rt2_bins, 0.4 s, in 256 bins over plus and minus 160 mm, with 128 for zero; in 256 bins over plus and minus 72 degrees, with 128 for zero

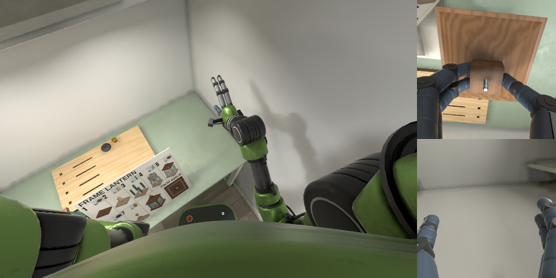R 529 -100 445, 96 25 -8, 7 2 100, 126, tips 0 -75 146, 12 74 147, -12 74 147. L 131 615 236, 1 -2 -100, -46 89 -2, 34, tips 0 25 144, 12 -26 146, -12 -26 146. Base. Head -8 64. Camera 93 -7 977, 43 -6 -90, -14 -99 0

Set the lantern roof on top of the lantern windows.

0 128 128 128 128 128 128 0 128 128 128 128 128 128 128 128 128 128 128 128 128 128 128 184 128 149 136 128 110 134 128 111 133 128 128 128 128 128
